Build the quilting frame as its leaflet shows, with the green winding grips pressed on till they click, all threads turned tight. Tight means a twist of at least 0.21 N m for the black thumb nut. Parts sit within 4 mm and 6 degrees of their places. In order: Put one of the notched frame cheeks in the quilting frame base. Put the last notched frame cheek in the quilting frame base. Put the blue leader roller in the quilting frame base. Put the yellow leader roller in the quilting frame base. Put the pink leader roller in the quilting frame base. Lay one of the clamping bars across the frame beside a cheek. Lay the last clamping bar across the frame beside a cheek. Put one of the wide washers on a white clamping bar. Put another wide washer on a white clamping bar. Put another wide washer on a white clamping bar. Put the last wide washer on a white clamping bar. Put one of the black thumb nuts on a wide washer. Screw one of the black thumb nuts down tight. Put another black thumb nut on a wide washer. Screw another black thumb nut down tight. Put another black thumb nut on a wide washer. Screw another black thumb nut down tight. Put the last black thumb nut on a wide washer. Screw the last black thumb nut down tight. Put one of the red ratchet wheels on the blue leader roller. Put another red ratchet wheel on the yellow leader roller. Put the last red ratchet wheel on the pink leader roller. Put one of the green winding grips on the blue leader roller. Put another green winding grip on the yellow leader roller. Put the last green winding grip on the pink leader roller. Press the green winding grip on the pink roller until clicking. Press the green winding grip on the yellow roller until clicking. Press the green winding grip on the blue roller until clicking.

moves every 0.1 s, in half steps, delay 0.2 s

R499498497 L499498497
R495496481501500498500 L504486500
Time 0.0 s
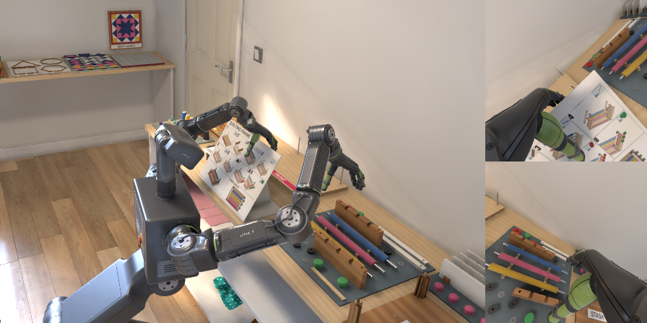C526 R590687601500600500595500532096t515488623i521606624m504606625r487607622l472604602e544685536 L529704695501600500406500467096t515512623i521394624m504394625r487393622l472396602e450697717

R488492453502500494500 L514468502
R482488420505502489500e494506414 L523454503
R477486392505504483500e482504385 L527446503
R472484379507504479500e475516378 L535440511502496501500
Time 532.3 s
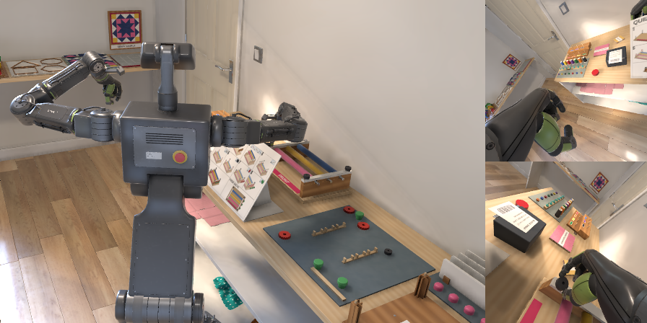C526 R543730779499600500452500588009t505529624i522561625m506544572r490541564l479540558e559673684 L377670722501600500475501403016t517474607i517431608m506456574r490460566l478461560e316658659

Rt506500500i496502500
Rt503497500i498504500
Rt502496500i500506500
Rt499497500i503504500
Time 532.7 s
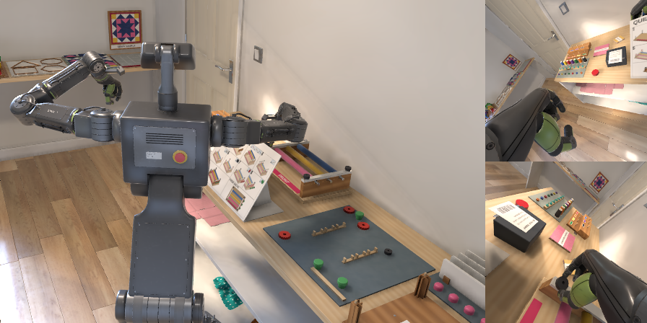C526 R543730779499600500452500588013t512525625i515564625m506544572r490541564l479540558e559673684 L377670722501600500474501403016t517474607i517431608m506456574r490460566l478461560e316658659

Rt492500500i508501500
Rt486504500i513496500
Rt485508500i514492500
Rt491509500i509492500
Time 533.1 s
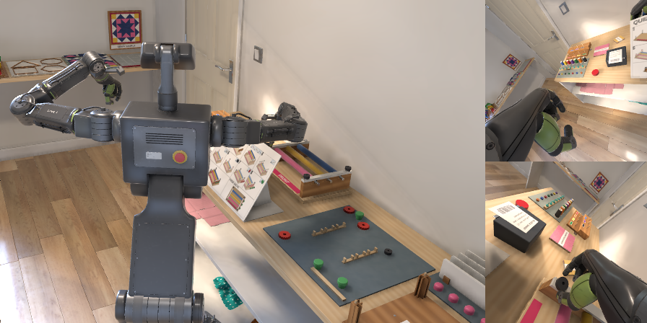C526 R543730779499600500452500588018t509523625i521568625m506544572r490541564l479540558e559673684 L377670722501600500475501403016t517474607i517431608m506456574r490460566l478461560e316658659

Rt499509499i502492499
Rt505509500i496492499
Rt507508499i494492498
Rt507504500i496496499
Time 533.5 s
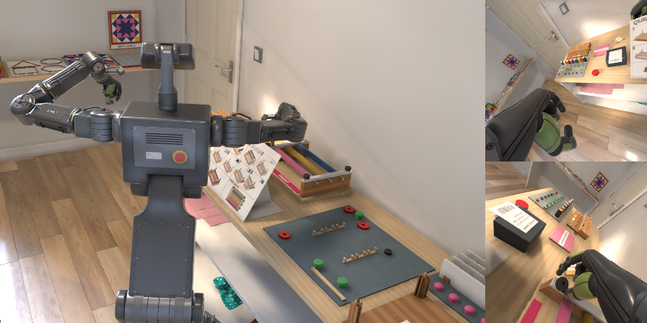C526 R543730779499600500452500588003t498533625i531558625m506544572r490541564l479540558e559673684 L377670722501600500475501403016t517474607i517431608m506456574r490460566l478461560e316658659

Rt506503500i496497499
Rt508502500i496498499
Rt509502500i495498499
Rt510502499i494498498
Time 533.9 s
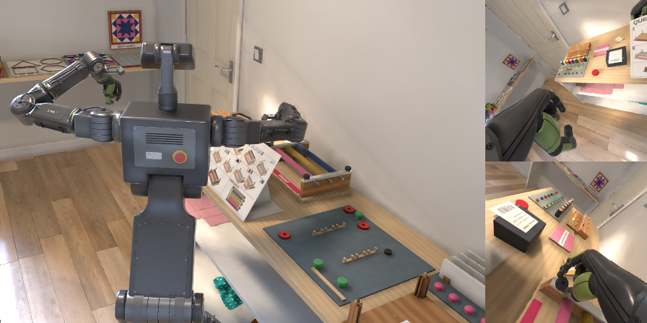C526 R543730779499600500452500588003t500533624i528557625m506544572r490541564l479540558e559673684 L377670722501600500475501403016t517474607i517431608m506456574r490460566l478461560e316658659

Rt511503499i493498498
Rt511504498i493497498
Rt511505499i494496499
hold
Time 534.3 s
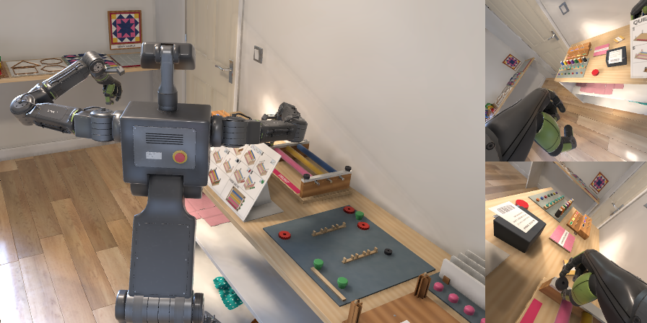C526 R543730779499600500452500588010t506528625i521562625m506544572r490541564l479540558e559673684 L377670722501600500475501403016t517474607i517431608m506456574r490460566l478461560e316658659

Rt505499500i498503500
Rt503496500i499506500
Rt501496500i500506500
R498498498t495498500i505503500
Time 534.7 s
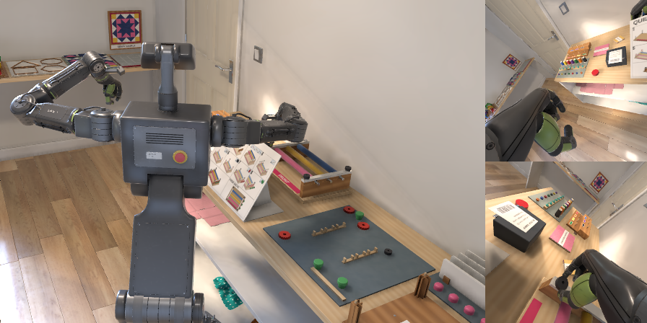C526 R543730779499600500452500588014t512525625i516564625m506544572r490541564l479540558e559673684 L377670722501600500474501403016t517474607i517431608m506456574r490460566l478461560e316658659

Rt488503500i511498500
Rt485507500i515493500
Rt489509500i512491500
Rt496509499i505492499
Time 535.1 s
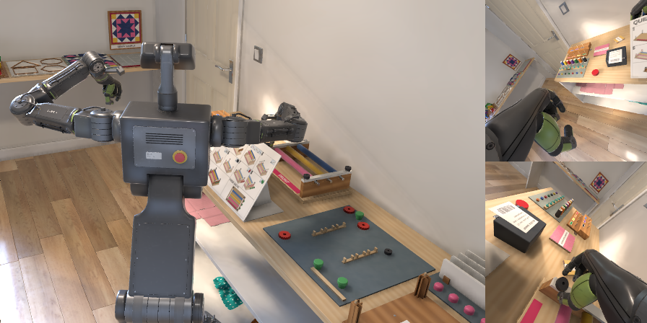C526 R542730779499600500452500588017t505523625i523567626m506544572r490541564l479540558e558673684 L377670722501600500475501403016t517474607i517431608m506456574r490460566l478461560e316658659

Rt503509500i498492499
Rt506508499i494492498
Rt507505500
Rt507504500i496496499
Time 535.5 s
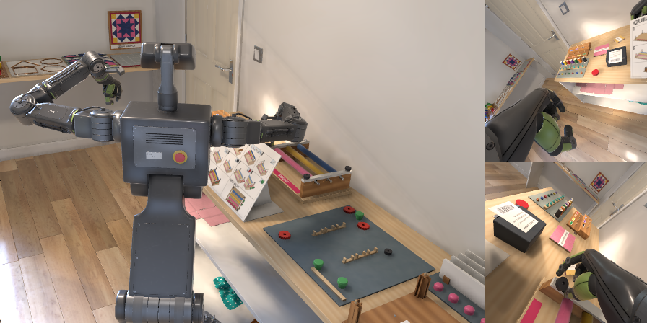C526 R543730779500600500452500588003t498533625i530557625m506544572r490541564l479540558e559673684 L377670722501600500475501403016t517474607i517431608m506456574r490460566l478461560e316658659

Rt507503500i496497499
Rt508502500i495498499
Rt510502499i494498498
Rt511502499i493498498
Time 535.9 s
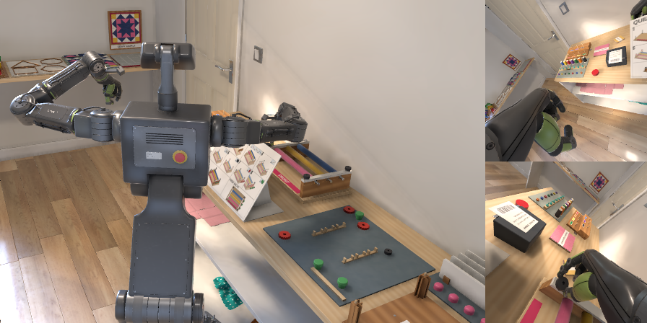C526 R543730779499600500452500588004t500532624i527558625m506544572r490541564l479540558e559673684 L377670722501600500475501403016t517474607i517431608m506456574r490460566l478461560e316658659

Rt512503499i494497498
Rt511505499i494497499
Rt510506499i496496499
Rt506499500i496502500
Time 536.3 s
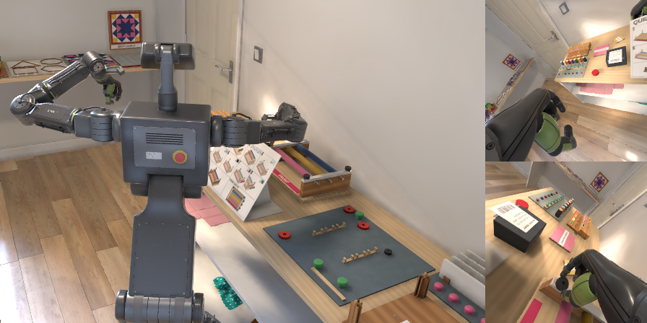C526 R543730779499600500452500588011t507527624i520562625m506544572r490541564l479540558e558673684 L377670722501600500474501403016t517474607i517431608m506456574r490460566l478461560e316658659

Rt504496500i498505500
Rt502495500i499506500
Rt497497500i503504500
Rt491501500i510500500
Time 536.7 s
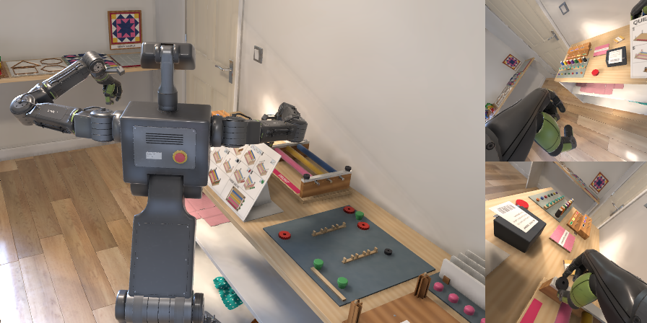C526 R543730779499600500452500588016t513524625i515565625m506544572r490541564l479540558e559673684 L377670722501600500474501403016t517474607i517431608m506456574r490460566l478461560e316658659

Rt485506500i514495500
Rt486509500i514492500
Rt492509500i507492500
Rt501509500i500492499
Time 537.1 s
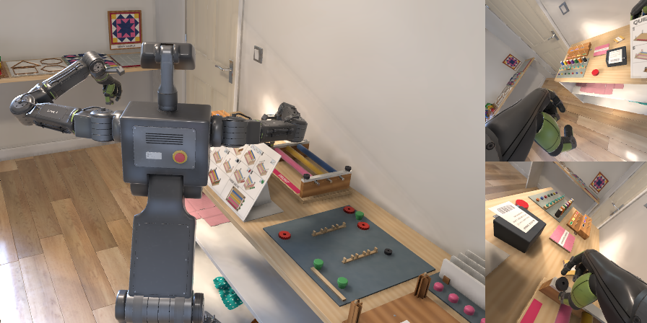C526 R543730779499600500452500588015t502525625i527565626m506544572r490541564l479540558e558673684 L377670722501600500475501403016t517474607i517431608m506456574r490460566l478461560e316658659

Rt506509499i495492498
Rt507507499i495492498
Rt506503500i496496499
Rt506502500i496497499
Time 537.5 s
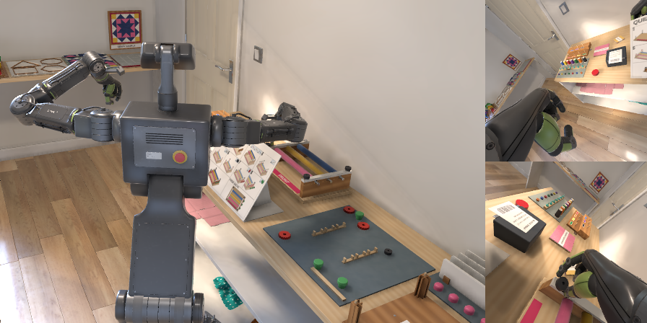C526 R543730779500600500452500588001t499534625i529557625m506544572r490541564l479540558e559673684 L377670722501600500475501403016t517474607i517431608m506456574r490460566l478461560e316658659

Rt507501500i495498499
Rt509501499i494499498
Rt511502499i494499498
Rt512502499i494498498
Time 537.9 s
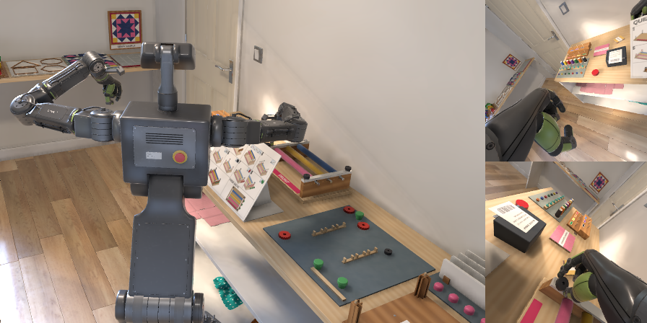C526 R542730779499600500452500588004t500532624i526558625m506544572r490541564l479540558e558673684 L377670722501600500475501403016t517474607i517431608m506456574r490460566l478461560e316658659

Rt512504499i494497499
Rt511505499i494496499
hold
Rt506503499i498498499
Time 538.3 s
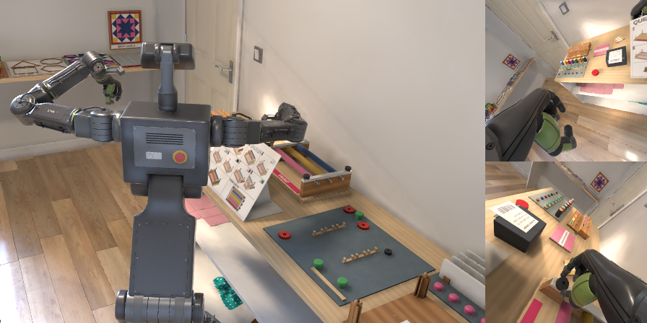C526 R543730779499600500452500588011t507527624i519562625m506544572r490541564l479540558e558673684 L377670722501600500474501403016t517474607i517431608m506456574r490460566l478461560e316658659

Rt505498500i500503500
Rt504495500i500506500
hold
hold
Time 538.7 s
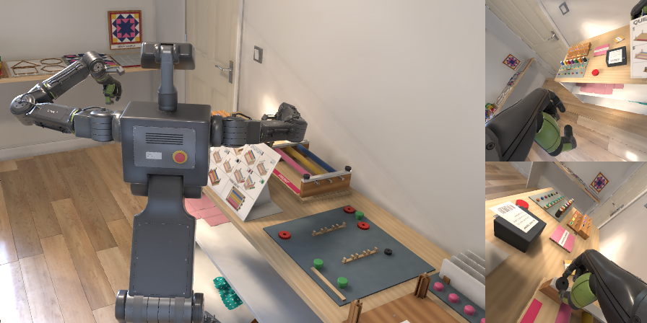C526 R543730779499600500452500588014t512525624i516564625m506544572r490541564l479540558e559673684 L377670722501600500475501403016t517474607i517431608m506456574r490460566l478461560e316658659

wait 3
Rt501501500i499501500m500500501r500500501
Ri499502500m500500502l500499501
Rr500499501
R500492498t501501500r500499501
R500484498m500500501l500500501
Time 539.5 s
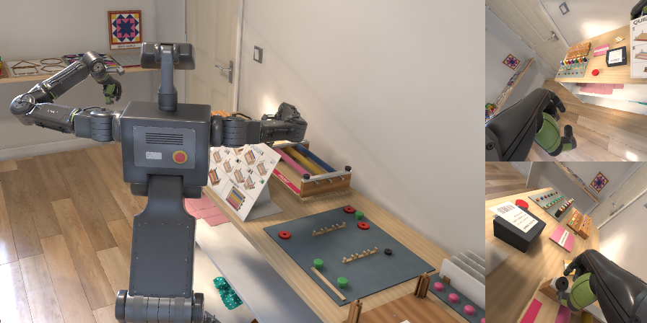C526 R543730779499600500452500588020t514522624i515570625m506544574r490541565l479539559e559673684 L377670722501600500475501403016t517474607i517431608m506456574r490460566l478461560e316658659

R500478496
R501478494
R500484496
hold
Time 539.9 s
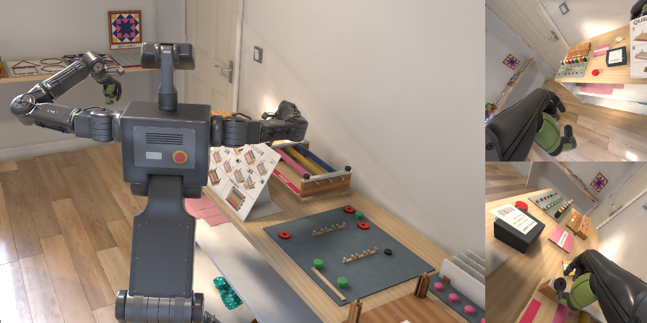C526 R543727779500600500452500588019t515523624i515571625m506543574r490540566l479539560e559672684 L377670722501600500474501403016t517474607i517431608m506456574r490460566l478461560e316658659

R498496498
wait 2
Rt500499501i500502501
Rt500492502i500510502m499500508
Rt500481502i503520502m498512533
Rt501475500i506522500m498541548
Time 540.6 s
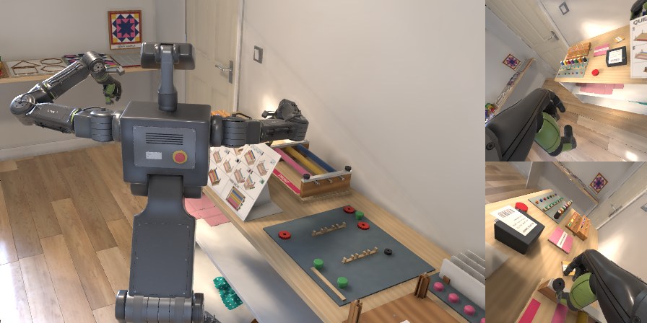C526 R543726779499600500452500588021t515522625i515572626m506543575r490540566l479539560e559672684 L377670722501600500475501403016t517474607i517431608m506456574r490460566l478461560e316658659

Rt501475498i507519499m500555541
Ri506515497m502545518
Rt500489498i503510498m502522503
Ri502506498m501514499
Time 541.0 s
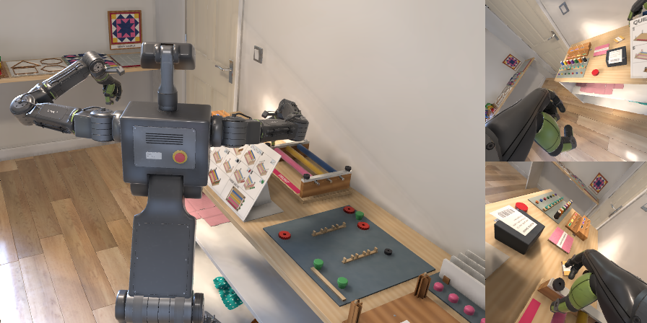C526 R543726779499600500452500588082t516495625i521598626m505587625r490540566l479539560e559672684 L377670722501600500475501403016t517474607i517431608m506456574r490460566l478461560e316658659

hold
R500500498t500512501i500488501m500489500
R500506498t500511501m500488500
R500510498t500514501m500489500
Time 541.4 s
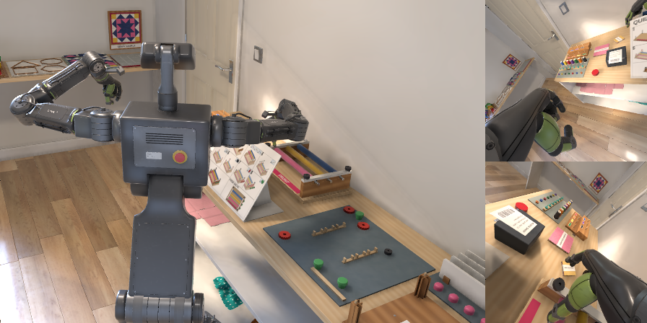C526 R543726779499600500452500588096t515488623i524602625m506605625r490540566l479539560e559672684 L377670722501600500475501403016t517474607i517431608m506456574r490460566l478461560e316658659

R500512498t499511500i500492499m500489500
R498512498t499512500i500490500m500488500
R498512496t500512500i500490500m500488500
R500508496t500511500i500489500m500488500
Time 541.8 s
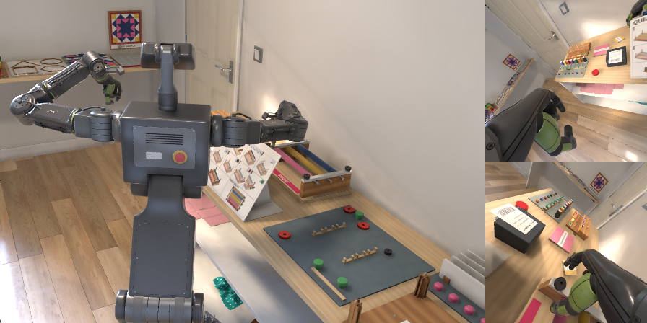C526 R543728779499600500452500588068t515505625i523589626m506588626r490540566l479539560e559673684 L377670722501600500475501403016t517474607i517431608m506456574r490460566l478461560e316658659

Rt500510500i500489500m500495500
Rt500508500i500495500m500494500
Rt500502500i500495500
Rt500499500i500498500m500499500
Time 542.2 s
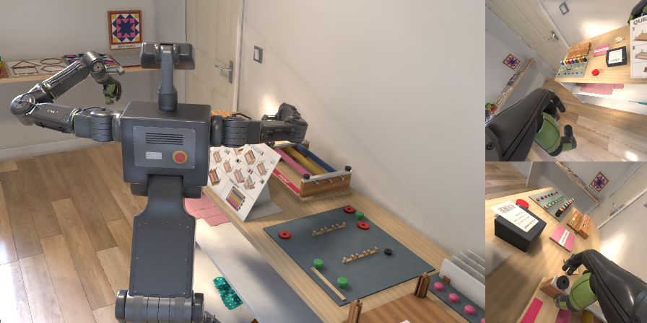C526 R543730779499600500452500588042t515518625i523575626m506576626r490540566l479539560e559674684 L377670722501600500475501403016t517474607i517431608m506456574r490460566l478461560e316658659

Rt500503499i500495499m500497499r500500499l500500499
Rt500500499i500499500m500499500r499500500l500499500
Rt500505499i500498499m500497499l500500499
Rt500500501i500501500m500501500r500500501l500500501
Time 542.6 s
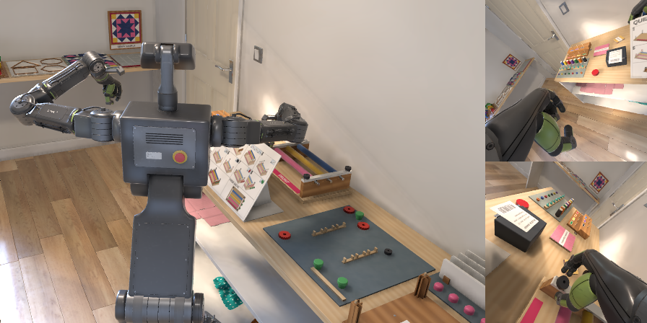C526 R543730779499600500452500588035t515521624i523571625m506572625r490540566l478539559e559674684 L377670722501600500475501403016t517474607i517431608m506456574r490460566l478461560e316658659

Rt500500501m500501500
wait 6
Rt500506500i500496500m500495500
hold
Rt500506500i500496500m500495500
Rt500506500i500496500m500495500
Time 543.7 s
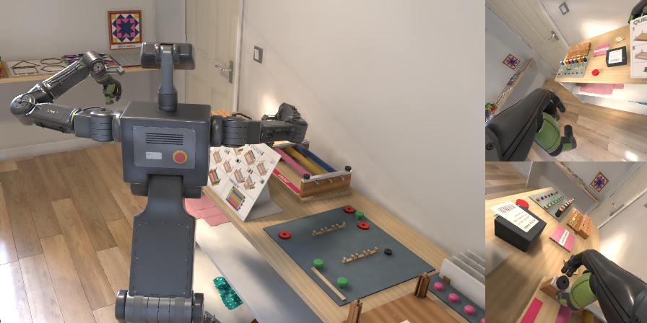C526 R543730779499600500452500588031t515524625i523570625m506570625r490540566l478539560e559674684 L377670722501600500475501403016t517474607i517431608m506456574r490460566l478461560e316658659

Rt500500499i500496500m500495500
Ri500496500m500495500
R498498500i500496500m500498500
Ri500495500m500501500
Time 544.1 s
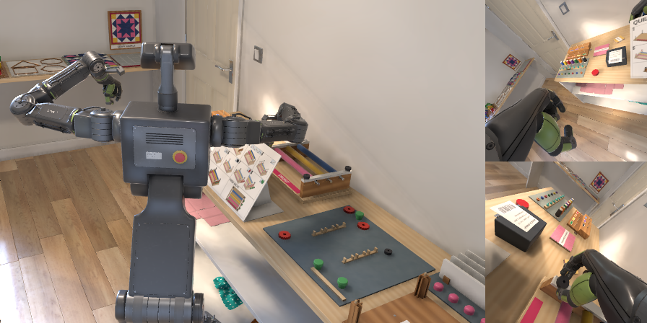C526 R543730779499600500452500588023t515527625i523565625m506565625r490540566l478539560e559674684 L377670722501600500475501403016t517474607i517431608m506456574r490460566l478461560e316658659

Ri500495500m500501500
Rt501511498i500496499m500494498r500500499l501500499
Rt502523493i499491496m500488495r500500497l501500497
Rt504532488i498487494m499485493
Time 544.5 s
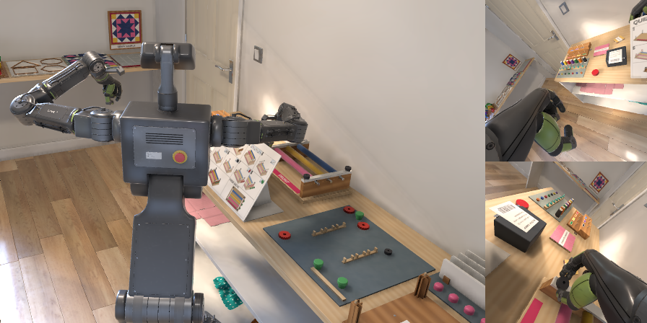C526 R543730779499600500452500588022t515525624i524562626m506563625r490540566l479539560e559674684 L377670722501600500475501403016t517474607i517431608m506456574r490460566l478461560e316658659

Rt503527491i498488495m499488495r500500497l501500497
Rt503520494i498490497m499490496r500500497l501500497
Rt503522493i498489496r500500497
Rt504520494i498489497r500500497l500500498
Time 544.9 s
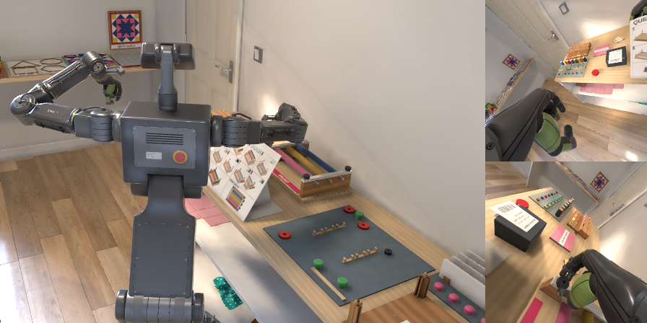C526 R543730779499600500452500588019t514528624i524562625m506562625r490540562l479539556e559674684 L377670722501600500474501403016t517474607i517431608m506456574r490460566l478461560e316658659

Rr500500497l500500498
R500496498500508500500l500500498
R500496498500524500500t504524492i498488495m500489495r500501498l500501498
R500496498500536498500t504527491i498486495m500487495l500501498
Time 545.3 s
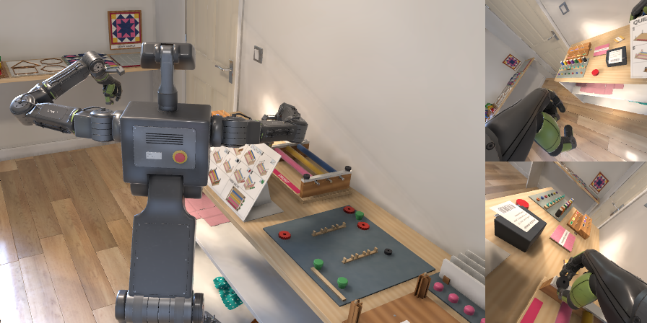C526 R543730779499600500454500589019t514528624i524562625m505562625r491539559l479539554e559674684 L377670722501600500475501403016t517474607i517431608m506456574r490460566l478461560e316658659

R500496498500540498500t506530489i498485494m500486494r499501498
R500496498500540500500r499501499l500501499
R500496498500540500500t506522493i498489496m500489495r499501499l500501499e504486498
R500496498500540500500t507524492i497489496m499488495
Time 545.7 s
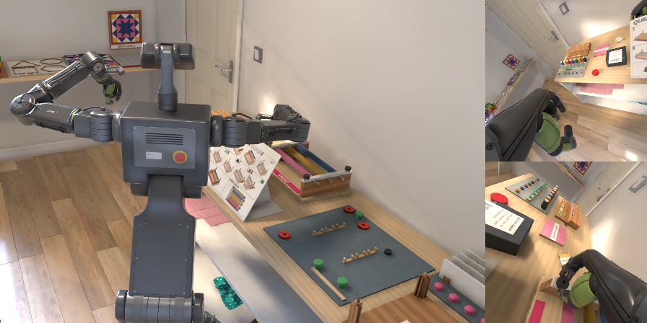C526 R543730779500600500476500597018t513528624i525561625m506562625r490540557l479540552e561672682 L377670722501600500475501403016t517474607i517431608m506456574r490460566l478461560e316658659

R500498498500540500500t507527490i497487495m499487494r500502499
R500498498500540500500t508530488i497486494m499485493
R500496498500540500500
R502496496500540500500i497487495
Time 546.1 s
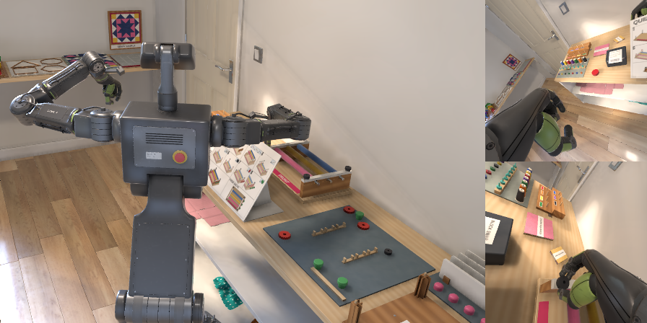C526 R543730779500600500509500600019t512528624i524561625m507563625r490542556l478541551e562670682 L377670722501600500475501403016t517474607i517431608m506456574r490460566l478461560e316658659

R502496496500540500500t508529489m498483493
R502496496500540500500
R502496496500540500500
R502496496500540500500e482496522
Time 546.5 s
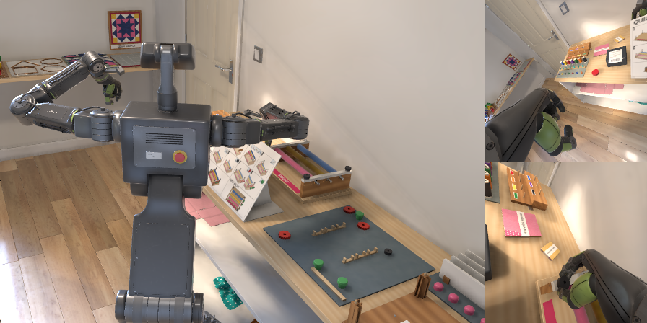C526 R542730779500600500537500593018t514529624i524560624m507563626r490543556l478541551e560670684 L377670723501600500475501403016t517474607i517431608m506456574r490460566l478461560e315658659

R502498496500540500500
R502496496500534500500
R502496496500524500500t509528489m498482492
R505496494498518500500
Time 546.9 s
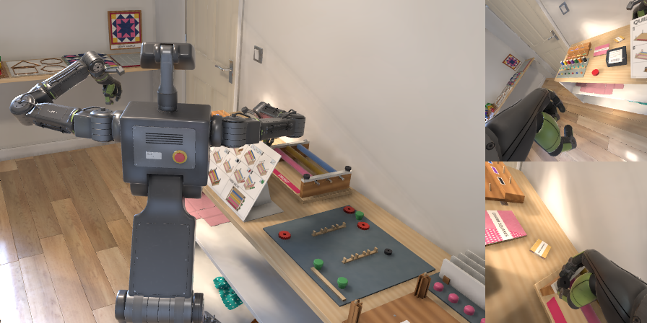C526 R542730779500600500560500580018t513529624i524560624m507564626r490543556l478541551e557670687 L376670723501600500475501403016t517474607i517431608m506456574r490460566l478461560e315658659

R505496494498514500500
R503498494500514500500
R501498494500514500500
R501496494498520502500
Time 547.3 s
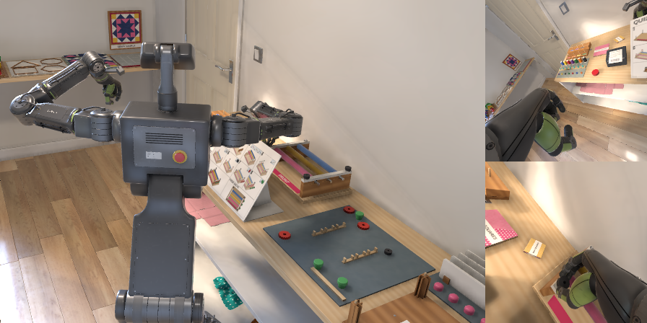C526 R543730779500600500569500573018t517529624i524561625m507563626r490543556l478541551e555671689 L377670723501600500475501403016t517474607i517431608m506456574r490460566l478461560e315658659

R501496494498530502500
R500498496500538500500
R500498496500540500500
R503496494500534500500
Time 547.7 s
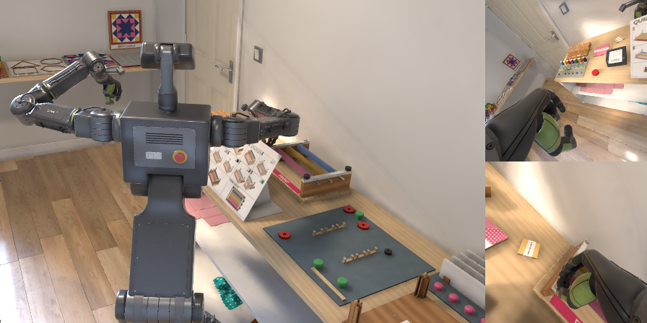C526 R543730779500600500582500558017t515529624i524560624m507564626r490543556l478541551e551671692 L377670723501600500475501403016t517474607i517431608m506456574r490460566l478461560e315658659

R503498494498524500500m498480490
R500498496500498500500
hold
hold
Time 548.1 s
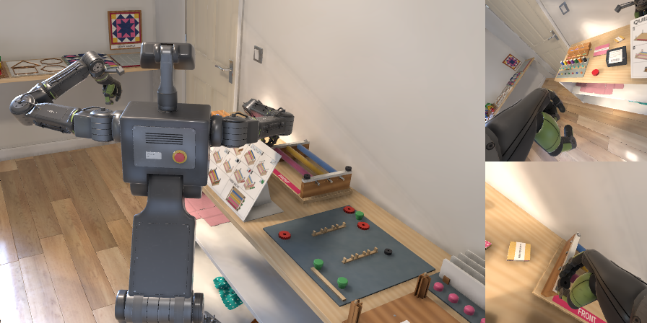C526 R543730779500600500589499546017t514529624i524559624m506564626r490543556l478541551e548672695 L376670723501600500474501403016t517474607i517431608m506456574r490460566l478461560e315658659

hold
hold
R500496498500516500500
R500496498500530500500
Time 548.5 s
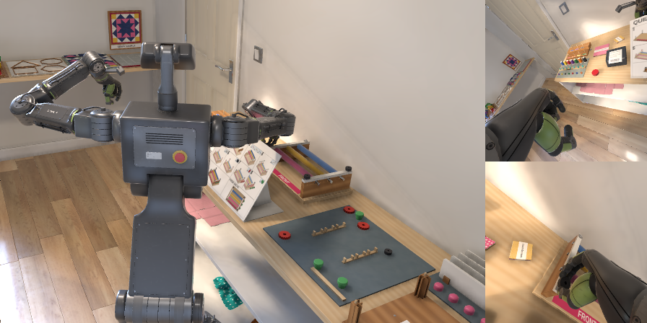C526 R543730779500600501588500548017t514529624i524559624m505564626r490543556l478541551e549672694 L377670722501600500475501403016t517474607i517431608m506456574r490460566l478461560e316658659

R500496498500534502500
R500496498500532502500t510529489i498491497
R500496496500526500500
R500496496500518500500
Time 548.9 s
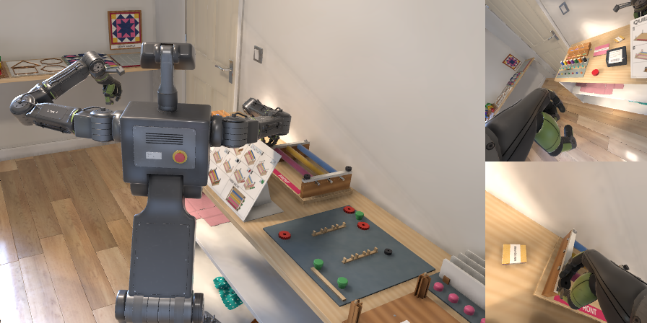C526 R543730779500600500596500528017t511529623i524558624m505565626r490543556l478541551e543673698 L377670723501600500475501403016t517474607i517431608m506456574r490460566l478461560e316658659

R500496498500514500500t513528489i497490496
R502496498500512500500
R502496496500512500500
R500496496500514500500t515529489
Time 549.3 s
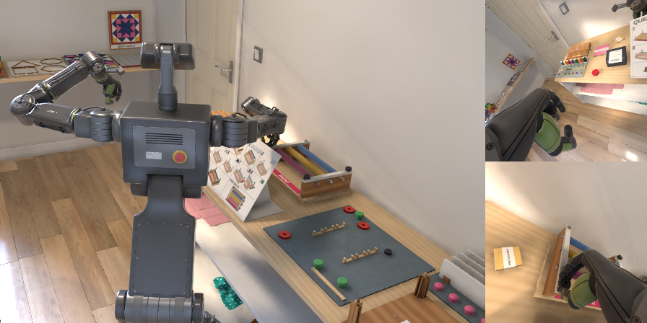C526 R543730779500600500598500518017t510529623i524558624m505564626r490543556l478541551e540673700 L377670722501600500474501403016t517474607i517431608m506456574r490460566l478461560e315658659

R500496496500514500500
R500496496500512500500
R500496496500512500500
R500498496500500500500
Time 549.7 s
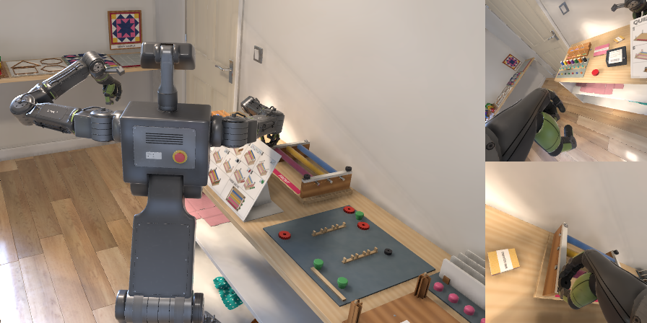C526 R543730779500600500599500510017t511529623i523559624m505564626r490543556l478541551e538673701 L377670723501600500475501403016t517474607i517431608m506456574r490460566l478461560e315658659

Rt515529488
hold
hold
hold
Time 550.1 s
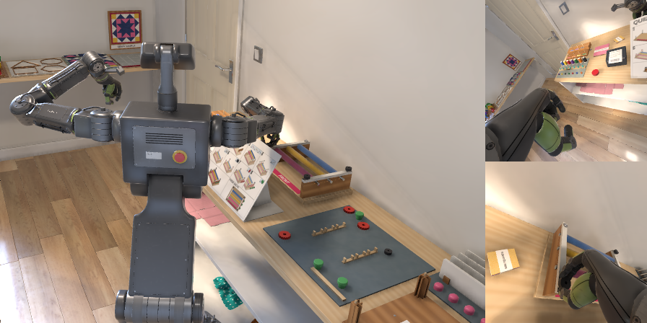C526 R543730779500600500599500511017t512529623i523559624m505565626r490543556l478541551e538673701 L377670722501600500475501403016t517474607i517431608m506456574r490460566l478461560e315658659

Rt516529488m500479489
R500496498500496500500
R500496496500488500500
R497496494500484500500t494519492i499490496m503483493
R490494495502482502500t491509497m503488495
R486494499502486502500i499490496
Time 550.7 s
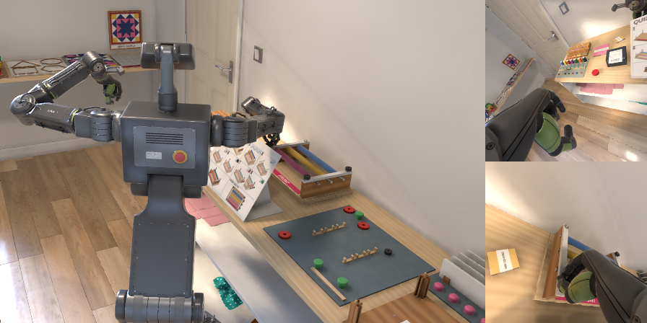C526 R544731779500600500599500517000t528549617i522555623m502556622r490543556l478541551e541673700 L377670723501600500474500403016t517474607i517431608m506456574r490460566l478461560e316658659

R482494502t492509496i499488496m501488495
R478494504500496500500t492510496
R475494506m500487495
R473496506t493511495i497486495
